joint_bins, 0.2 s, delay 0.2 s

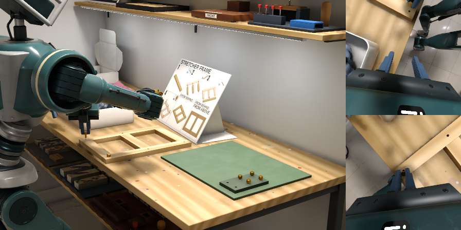R joints 68 5 -91 112 -131 81 55, 326 124 857, 26 33 -91, 79 -61 0, 12. L joints 11 88 -24 125 -77 67 -60, 322 293 889, 0 -42 -91, -100 -1 0, 50. Torso joints 369. Base. Camera -669 -1429 1445, 66 70 -28, 73 -68 1

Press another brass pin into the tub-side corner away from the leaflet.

127 127 127 125 127 127 127 0 128 128 128 128 128 128 128 115 128 128 128 128
